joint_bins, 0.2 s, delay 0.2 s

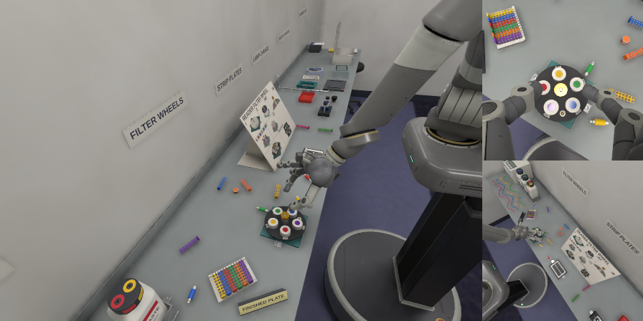R joints -65 29 -37 144 -7 -30 130, 494 219 158, 58 22 -79, 36 -93 0, 56, tips 0 -41 176, 30 124 157, 0 38 178, -30 124 157. Torso joints 844. Camera 431 757 744, 30 -72 -62, -95 -31 -9

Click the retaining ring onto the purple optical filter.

done
